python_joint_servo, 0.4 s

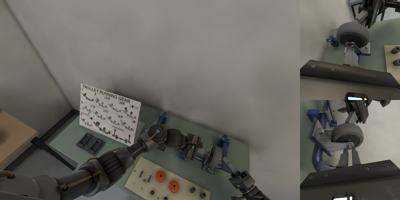R joints 8 49 -80 78 58 34 -40, 423 -304 136, 79 61 10, -16 5 99, 12. L joints 27 -8 -43 67 -49 -27 155, 450 -215 135, 7 -82 -56, -83 26 -49, 0. Torso joints 926. Base. Camera 130 13 816, 68 10 -73, 15 -99 0
right.servo_j([0.145, 0.860, -1.395, 1.369, 1.014, 0.586, -0.693])
right.gripper.move(0.012)
left.servo_j([0.470, -0.145, -0.745, 1.166, -0.852, -0.471, 2.712])
left.gripper.move(0.000)
torso.move(0.926)
base.move(0.000, 0.000, 0.000)

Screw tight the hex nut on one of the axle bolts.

right.servo_j([0.205, 1.015, -1.427, 1.616, 0.752, 0.352, -0.491])
right.gripper.move(0.000)
left.servo_j([0.471, -0.149, -0.746, 1.160, -0.850, -0.466, 2.709])
